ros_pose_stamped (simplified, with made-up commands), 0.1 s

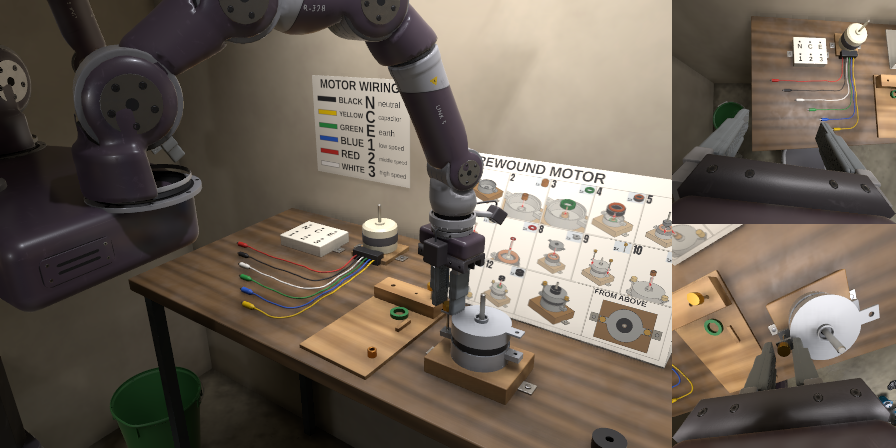R 441 -388 111, -1 1 -100, -26 -97 -1, 26. L 402 256 293, 48 -11 -87, -22 -98 1, 94. Base. Camera -279 -745 571, 72 58 -37, 61 -79 -5
right_pose: {position: {x: 0.4410, y: -0.3885, z: 0.1110}, orientation: {x: -0.991, y: 0.131, z: 0.008, w: 0.004}}
right_gripper: {position: 0.0263}
left_pose: {position: {x: 0.4017, y: 0.2561, z: 0.2929}, orientation: {x: 0.960, y: -0.105, z: 0.256, w: 0.032}}
left_gripper: {position: 0.0940}
base: {forward: 0.0000, left: 0.0000, turn_left: 0.000}

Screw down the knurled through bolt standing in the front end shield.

right_pose: {position: {x: 0.4412, y: -0.3881, z: 0.1115}, orientation: {x: -0.992, y: 0.128, z: 0.008, w: 0.004}}
right_gripper: {position: 0.0319}
left_pose: {position: {x: 0.4016, y: 0.2559, z: 0.2930}, orientation: {x: 0.960, y: -0.105, z: 0.256, w: 0.032}}
base: {forward: 0.0001, left: -0.0001, turn_left: 0.000}
